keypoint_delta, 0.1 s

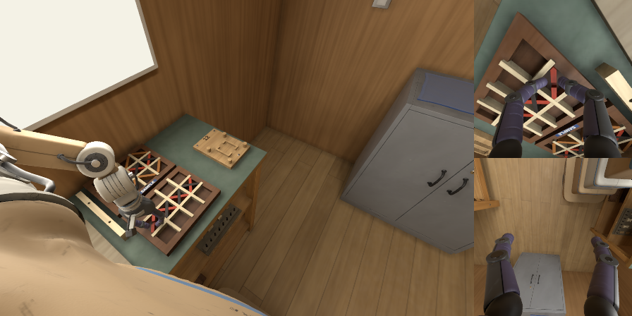R 450 348 -61, 0 100 0, -85 0 52, 126, tips 0 -74 146, 0 74 147. L -273 651 286, 6 100 2, -98 6 -20, 16, tips 0 16 146, 0 -17 147. Base. Head 31 49. Camera 691, 0 75 66, 100 0 0

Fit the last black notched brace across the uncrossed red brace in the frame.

R500500500500500500500500500 L498492497496501499505500501t500500500i500498500 B500500500
